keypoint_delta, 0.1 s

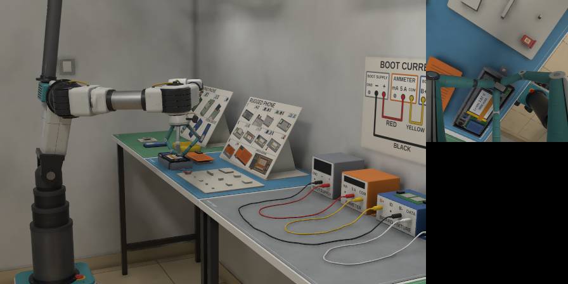R -127 484 2110, 5 100 -5, -91 2 -41, 15, tips 0 -11 166, 15 7 168, -13 6 168. Base. Camera 518, 0 19 98, 100 0 0

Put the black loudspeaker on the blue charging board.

R493511507487501496514500508t500502499i493497496m507498497 B500500500
